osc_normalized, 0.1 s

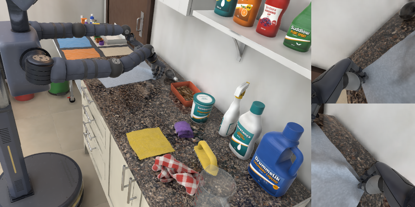R 775 -49 741, 0 0 -100, 99 14 0, 0, tips 15 37 126, 21 50 125, 2 50 125, -12 47 121, -27 48 109. L 800 225 740, 0 0 -100, -98 21 0, 0, tips 13 -49 120, 23 -48 125, 3 -49 125, -13 -51 122, -27 -53 109. Base. Camera -82 -1224 1509, 50 66 -56, 84 -53 12

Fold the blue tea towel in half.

[0.000, 0.000, 0.000, 0.000, 0.000, 0.000, 1.00, 0.000, 0.000, 0.000, 0.000, 0.000, 0.000, 0.000, 0.000, 0.000, 0.000, 0.000, 0.000, 0.000, 0.000, 0.000, 0.004, -0.008, 0.025, 0.000, 0.000, 0.000, 1.00, -0.002, -0.006, 0.000, 0.000, 0.000, 0.000, 0.000, 0.000, 0.000, 0.000, 0.000, 0.000, 0.000, 0.000, 0.000, 0.000, 0.000, 0.000]
